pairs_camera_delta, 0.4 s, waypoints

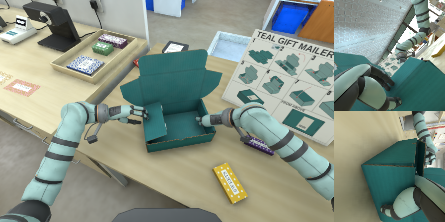R 148 36 625, -6 -3 100, -99 9 -6, 5, tips 11 30 104, 17 46 104, 3 48 104. L -89 31 554, 65 35 67, -73 51 45, 25, tips 12 -22 105, 18 -60 106, 4 -58 105. Base. Head 0 45. Camera 546, 0 -60 -80

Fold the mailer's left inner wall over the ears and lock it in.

R: position x=+0 y=+1 z=+4 rotation rx=+0.8 ry=-0.6 rz=-0.1 grip=-5 thumb thumb_x=+1 thumb_y=+14 thumb_z=-5 index index_x=+0 index_y=-7 index_z=-3 middle middle_x=+0 middle_y=-1 middle_z=+0 | L: position x=+14 y=+0 z=+4 rotation rx=-2.0 ry=-8.4 rz=+6.4 grip=+8 thumb thumb_x=+0 thumb_y=+6 thumb_z=+0 index index_x=+0 index_y=-3 index_z=-1 middle middle_x=+0 middle_y=-8 middle_z=+1
